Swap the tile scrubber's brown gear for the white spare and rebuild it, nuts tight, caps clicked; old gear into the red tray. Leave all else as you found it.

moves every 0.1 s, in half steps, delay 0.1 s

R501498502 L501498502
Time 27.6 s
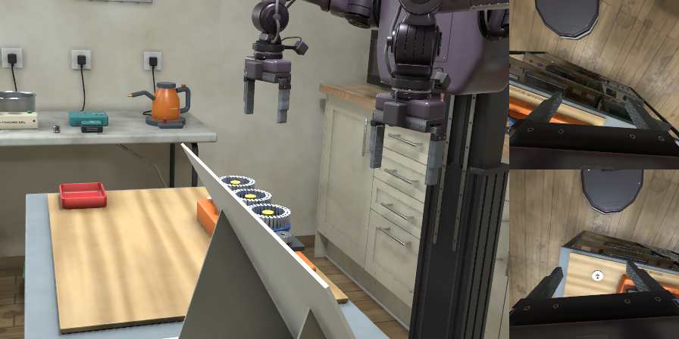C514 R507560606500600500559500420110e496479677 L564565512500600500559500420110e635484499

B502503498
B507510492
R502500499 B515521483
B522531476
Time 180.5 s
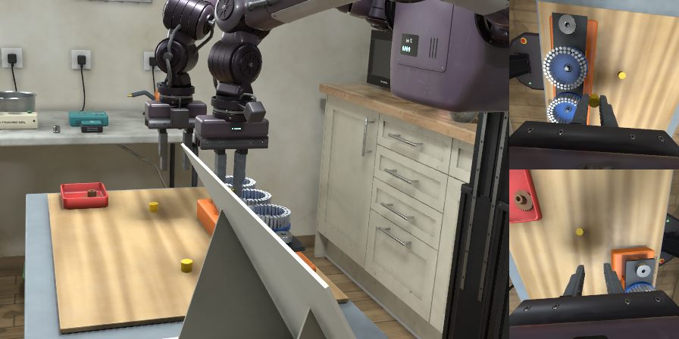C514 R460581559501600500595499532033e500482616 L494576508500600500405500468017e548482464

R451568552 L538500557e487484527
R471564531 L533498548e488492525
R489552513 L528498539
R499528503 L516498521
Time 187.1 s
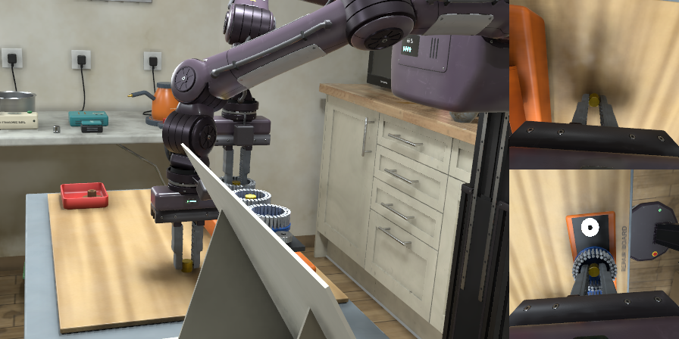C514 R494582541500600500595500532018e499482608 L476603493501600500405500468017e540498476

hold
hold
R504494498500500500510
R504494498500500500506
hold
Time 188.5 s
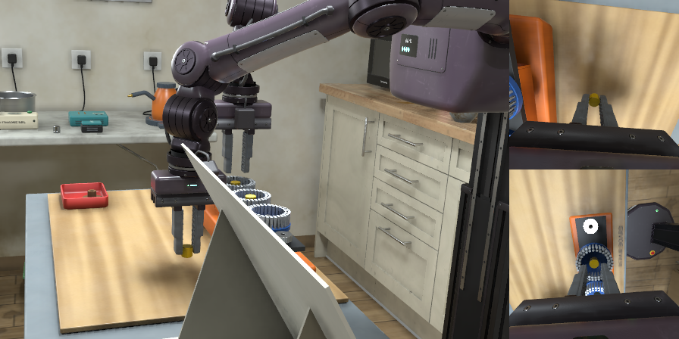C514 R494571541500600500595500532024e501474611 L477590493500600500405500468017e543488470

R512446530e514460526 L556424511
R514452538e514468538 L577448513
R517462548e520464541 L592472514e540474451
R518472554e520470546 L598488517e539486454
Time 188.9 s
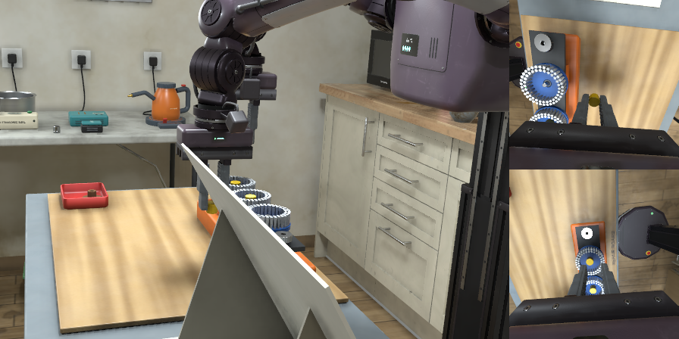C514 R496560549499600500595501532024e505465620 L490576495499600500405499468017e552478459

R521482555e516486550 L588498516e532496462
R520492553 L566500512e522500474
R513496541 L539500509e511502487
R506498519 L515500503e503502496
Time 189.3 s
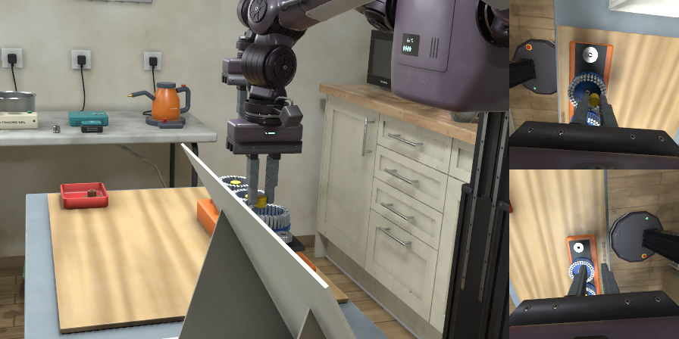C514 R500556560499600500595501532024e509463631 L507575498500600500405500468017e558478452

Le498500501
hold
hold
L504510500
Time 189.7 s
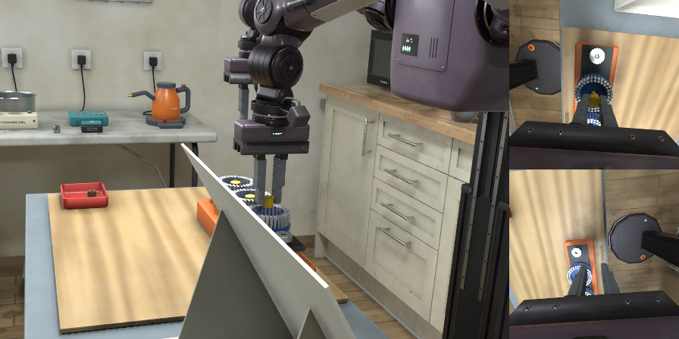C514 R500556561500600500595500532024e509463631 L508576499500600500405500468017e558477452

L504522500
L503526501
L501522502
L502522499
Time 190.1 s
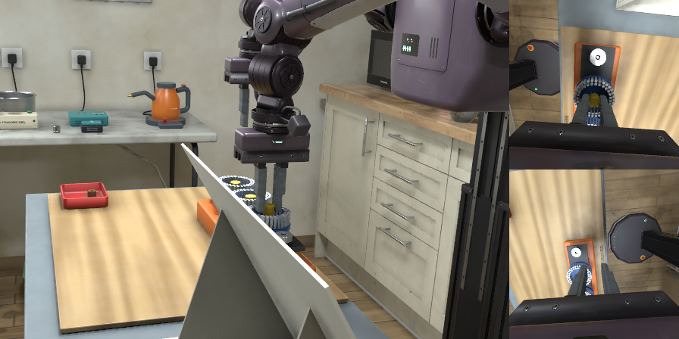C514 R500556561500600500595500532024e509463631 L508580499500600500405500468017e557480452

L502522499
L502516499
L502514499
L502506499
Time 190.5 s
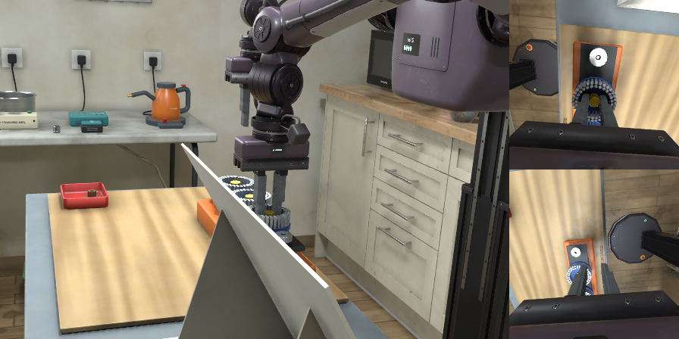C514 R501556562499600500595500532024e509463631 L508582499500600500405500468017e556481453

L502498499
L502496499
hold
hold
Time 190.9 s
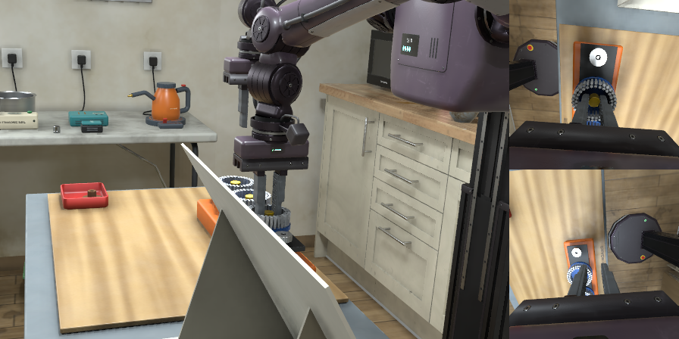C514 R500557561500600500595500532024e509463631 L508582499501600500405500468017e557481452

hold
L502496499501500502510
L502496499500500500506
hold
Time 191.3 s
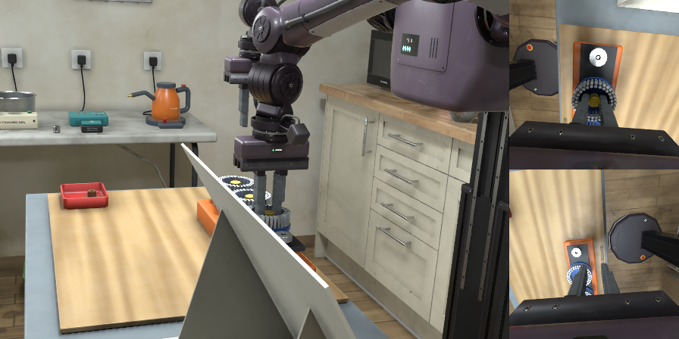C514 R500556561500600500595500532024e509463631 L508582499500600500405500468017e557481452

hold
L503494501
L503482501
L504462503
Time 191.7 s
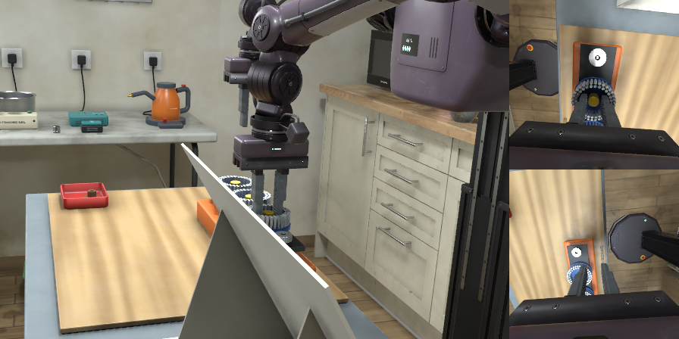C514 R500556561500600500595500532024e509463631 L508581498500600500405500468023e557480452

L507434501e514464497
L515414499e524450494
L533412498e535438493
L553424496500500500500e545436491
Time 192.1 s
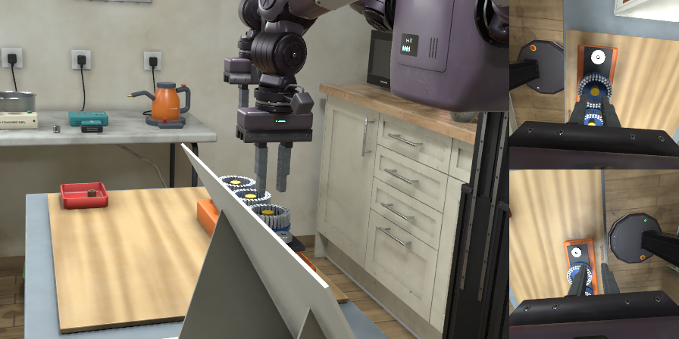C514 R500556561500600500595500532024e509463631 L510565498500600500405500468023e563470451

L557452496e544450490
L553478496e532476487
L532494496e516494491
hold
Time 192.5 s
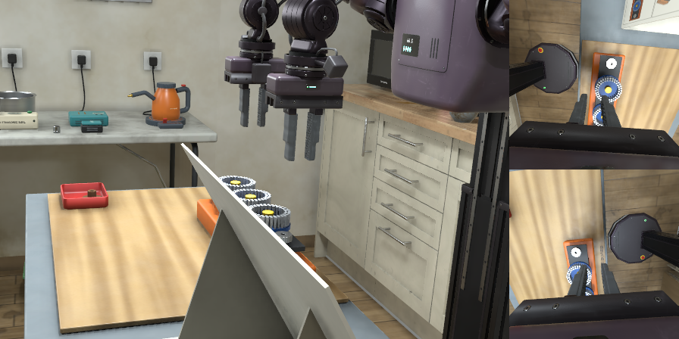C514 R501556561500600500595500532024e509463631 L521556498500600500405500468023e571463448

L501500502
hold
hold
hold
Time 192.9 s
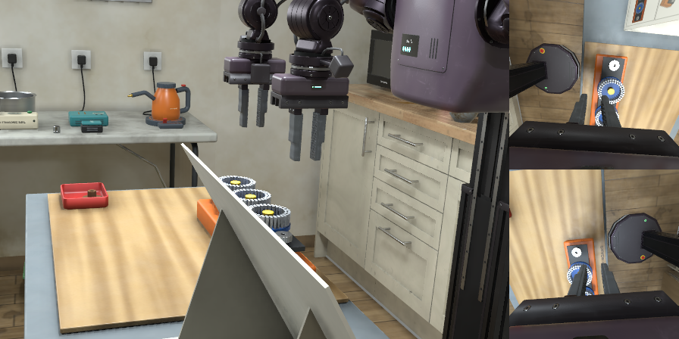C514 R500556561500600500595500532024e509463631 L521557498500600500405500468023e571463448

L504498500
hold
hold
hold
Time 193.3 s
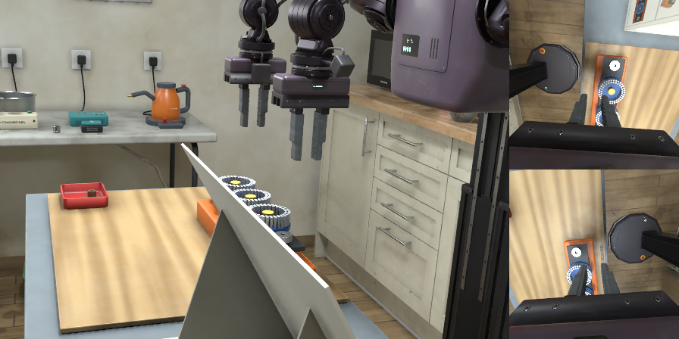C514 R500556561500600500595500532024e509463631 L522556498500600500405500468023e571463448

hold
hold
hold
hold
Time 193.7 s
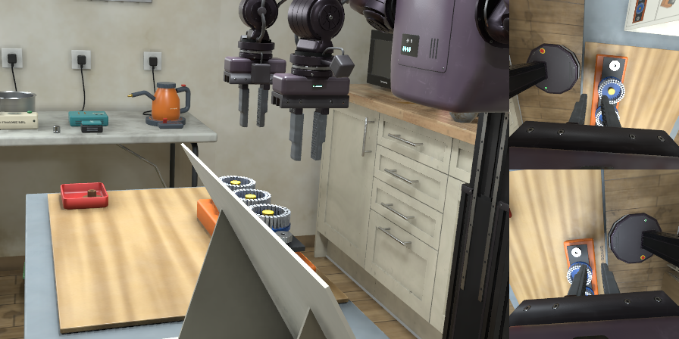C514 R500556561500600500595500532024e509463631 L522556498500600500405500468023e571463448

hold
hold
hold
hold
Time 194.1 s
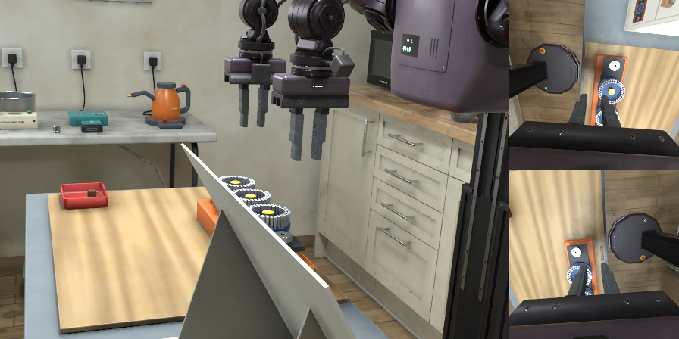C514 R500556561500600500595500532024e509463631 L522557498500600500405500468023e571463448

done
